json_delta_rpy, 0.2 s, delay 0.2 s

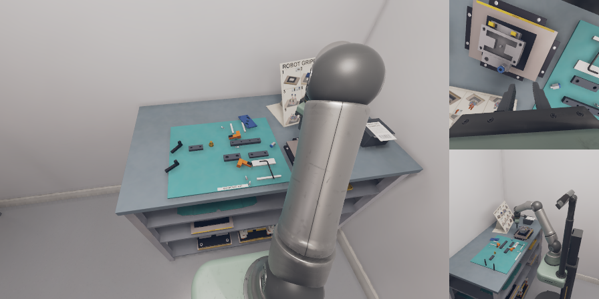R 544 -276 140, 8 -10 -99, -42 90 -13, 33. Base. Head -9 49. Camera 10 138 660, 65 -10 -75, -15 -99 0

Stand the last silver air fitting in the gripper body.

{"arm": {"position": {"x": 2.7, "y": 24.5, "z": -2.1}, "rotation": {"roll": -3.9, "pitch": 1.6, "yaw": 15.9}}}
